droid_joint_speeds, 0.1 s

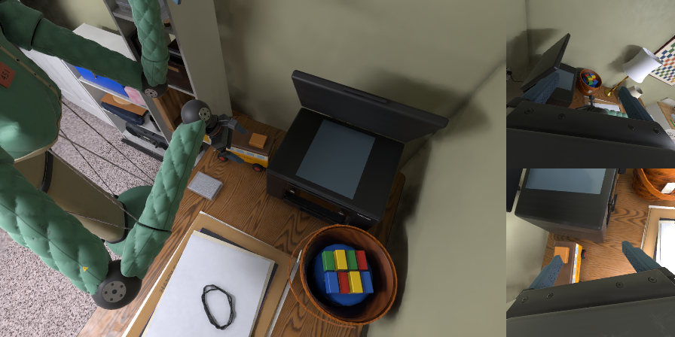R joints 35 48 -44 121 -153 93 70, 748 -288 364, 55 -16 -82, -35 -93 -6, 110. L joints 46 -11 -14 123 -143 98 11, 715 -95 781, 54 -78 -32, -74 -62 25, 110. Torso joints 945. Camera 668 -797 1121, 11 47 -88, 96 -29 -4

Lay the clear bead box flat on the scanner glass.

[-0.27, -0.06, -0.11, 0.19, -0.23, 0.18, 0.36, 0.00, 0.00, 0.00, 0.00, 0.00, 0.00, 0.00, 0.00, 0.00, 0.000]
